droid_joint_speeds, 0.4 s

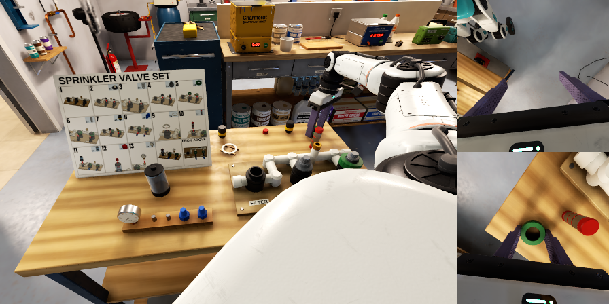R joints 70 84 -84 37 100 -80 -36, 286 -779 15, 0 0 -100, 20 98 0, 57. L joints 2 123 19 95 126 -105 15, 346 440 338, 0 0 -100, 0 100 0, 128. Torso joints 372. Base. Head -50 42. Camera 124 -64 488, 48 -57 -67, -77 -64 0

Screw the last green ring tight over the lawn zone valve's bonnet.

[0.40, 0.09, 0.28, 0.23, -0.50, -0.46, -0.92, 0.63, 0.00, 0.00, 0.00, 0.00, 0.00, 0.00, 0.00, 0.00, 0.000, 0.000, 0.000, 0.000, 0.00, 0.00]
